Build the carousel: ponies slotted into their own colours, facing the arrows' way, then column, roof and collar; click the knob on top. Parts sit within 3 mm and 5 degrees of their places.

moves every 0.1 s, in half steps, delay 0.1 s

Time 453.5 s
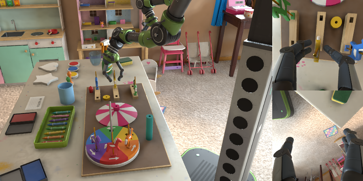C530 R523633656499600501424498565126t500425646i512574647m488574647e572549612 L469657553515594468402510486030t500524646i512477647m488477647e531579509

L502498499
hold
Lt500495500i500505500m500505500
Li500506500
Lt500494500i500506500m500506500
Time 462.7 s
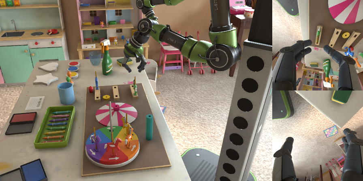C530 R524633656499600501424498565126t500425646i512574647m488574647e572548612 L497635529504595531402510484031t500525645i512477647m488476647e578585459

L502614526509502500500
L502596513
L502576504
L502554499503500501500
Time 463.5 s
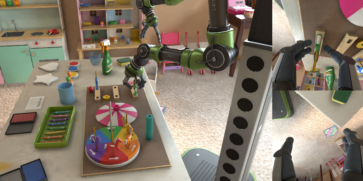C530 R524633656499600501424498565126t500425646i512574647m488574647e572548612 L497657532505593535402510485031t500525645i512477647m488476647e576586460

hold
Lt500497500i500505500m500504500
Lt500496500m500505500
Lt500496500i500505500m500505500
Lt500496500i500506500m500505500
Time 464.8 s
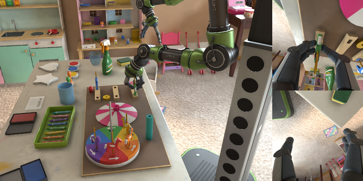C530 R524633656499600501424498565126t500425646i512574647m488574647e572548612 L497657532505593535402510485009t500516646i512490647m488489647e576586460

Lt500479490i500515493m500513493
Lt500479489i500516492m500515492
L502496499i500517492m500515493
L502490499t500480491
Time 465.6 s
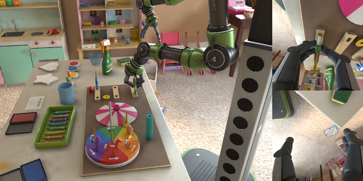C530 R523633656499600501424498565126t500425646i512574647m488574647e572548612 L497654532505593535402510486006t500513644i512491647m488490646e577585460

L493458486499492498500
L479456468501480497500
L465458448500466496500
L448464423499450494500
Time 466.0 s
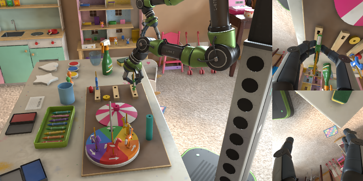C530 R523633656499600501424498565126t500425646i512574647m488574647e572548612 L493647528502593536404512476006t500513644i512491647m488490646e578585460

L436470405498440492500
L431476389500432491500
L435482380501428493500
L443486374499426494500
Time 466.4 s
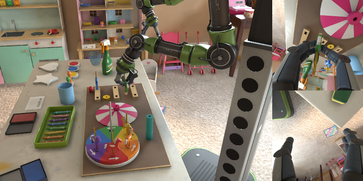C530 R523633656499600501424498565126t500425646i512574647m488574647e572548612 L482642510494593536421517442006t500513644i512491647m488490646e579586467

L450490371500426496500
L459494366498424496500
L467498364497424499500
L478502363496424502500
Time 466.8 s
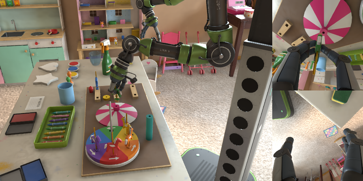C530 R523633656499600501424498565126t500425646i512574647m488574647e572548612 L474641487481593530454519413006t500513644i512491647m488490646e578586473

L487506363495426503500
L494510369493430504500
L499514379491436505500
L503520400491446505500
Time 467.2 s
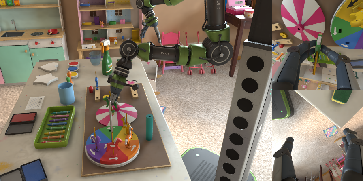C530 R523633656499600501424498565126t500425646i512574647m488574647e572548612 L472643464469594517494516401006t500513644i512491647m488490646e577587477

L505522421491458505500
L505524448495472503500
L503524471496486502500
L503518487498494501500
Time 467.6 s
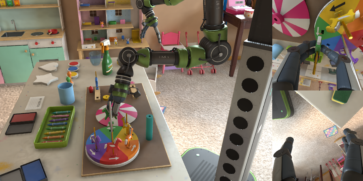C530 R523633656499600501424498565126t500425646i512574647m488574647e572548612 L473647454465593507513513402006t500513644i512491647m488490646e575587479

hold
hold
hold
L502502499
L500508500
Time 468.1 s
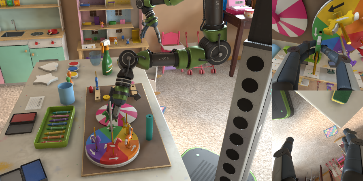C530 R523633656499600501424498565126t500425646i512574647m488574647e572548612 L473648453465593507514512402006t500513644i512491647m488490646e575587479

L500512500
L500512500
L502512499
L502512499
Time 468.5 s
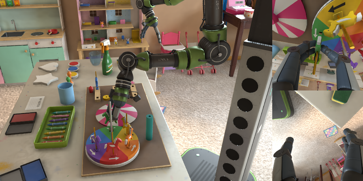C530 R523633656499600501424498565126t500425646i512574647m488574647e572548612 L472650453465593507514512402006t500513644i512491647m488490646e575587479

L504514498
L502514499
L502514499
L502512499
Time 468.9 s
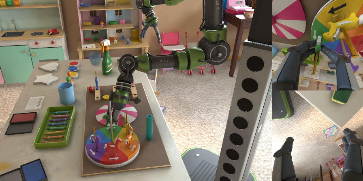C530 R523633656499600501424498565126t500425646i512574647m488574647e572548612 L473653453465593507514512402006t500513644i512491647m488490646e575587479

L502510499
L502506499
L502504499
hold
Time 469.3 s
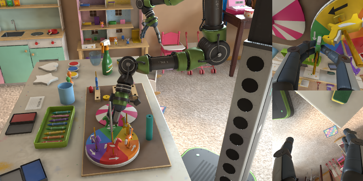C530 R523633656499600501424498565126t500425646i512574647m488574647e572548612 L472654453465593507514512402006t500513644i512491647m488490646e575587479

hold
L502500499t500486494i500514494m500512495
L502498499t500495498i500505498m500504498
Lt500501500i500499500m500499500
L502496499t500502500i500498500m500498500
L502486499498500501500t500503500i500497500m500497500
L502472499496500500500t500504500i500496500m500496500
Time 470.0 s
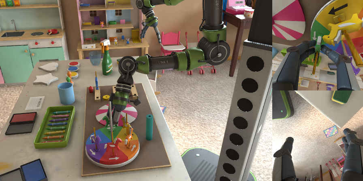C530 R523633656499600501424498565126t500425646i512574647m488574647e572548612 L473654453465593507514512402011t500516645i512488647m488487646e575587478

L503448501493500499500t500510500i500488500m500490500
L502426504488502499500t500507501
L504402507485506496500m500493500
L505386513484512495500
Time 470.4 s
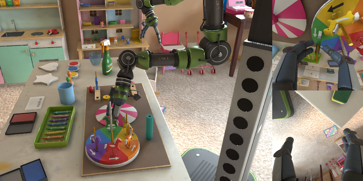C530 R523633656499600501424498565126t500425646i512574647m488574647e572548612 L473645454465594502513507401028t500524645i512478647m488479646e576587478

L507378523487520496500
L509380536490526494500
L508394547496534493500
L504414561502540490500
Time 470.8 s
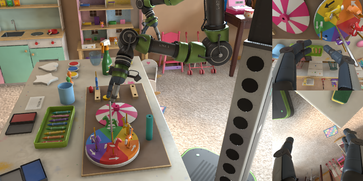C530 R523633656499600501424498565126t500425646i512574647m488574647e572548612 L474624458468595498501499400030t500524646i512476647m488477647e576587476

L495438579508546489500
L486456592507550487500
L474476607507552487500
L465488616504552487500
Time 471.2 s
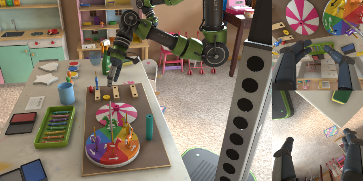C530 R524633656499600501424498565126t500425646i512574647m488574647e572548612 L473614472476597509474502403030t500524646i512476647m488477647e570588474

L457500623503550487500
L452504623499548489500
L448508623497546490500
L447510621496546493500
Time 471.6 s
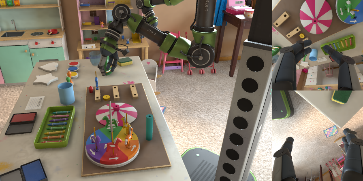C530 R523633656499600501424498565126t500425646i512574647m488574647e572548612 L465614494487598515447505415030t500524646i512476647m488477647e557589476

L446512619496546493500
L446512619495546494500
L449516620495548494500
L450522622493550495500
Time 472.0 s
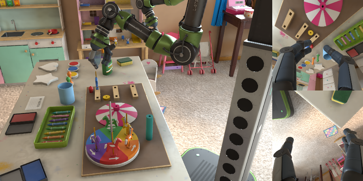C530 R523633656499600501424498565126t500425646i512574647m488574647e572549612 L455616515496599513426506433030t500524646i512476647m488477647e542587484

L455532619494552492500
L459542615493554490500
L468558601493552490500
L475574589494548492500
